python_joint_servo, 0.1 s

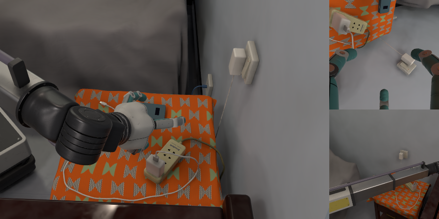R joints -10 219 229 52 -91 -89, 885 353 815, -16 78 -61, -10 60 79, 103, tips 0 -60 149, 52 30 149, -51 30 149. Torso joints 485. Camera 1221 9 1382, -45 50 -74, 69 72 6
arm.servo_j([-0.183, 0.219, 0.229, 0.916, -1.584, -1.559])
arm.gripper.move(0.103)
arm.move_thumb(0.000, -0.060, 0.149)
arm.move_index(0.052, 0.030, 0.149)
arm.move_middle(-0.051, 0.030, 0.149)
torso.move(0.485)

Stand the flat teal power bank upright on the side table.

arm.gripper.move(0.142)
arm.move_thumb(0.000, -0.082, 0.146)
arm.move_index(0.071, 0.041, 0.146)
arm.move_middle(-0.071, 0.041, 0.146)
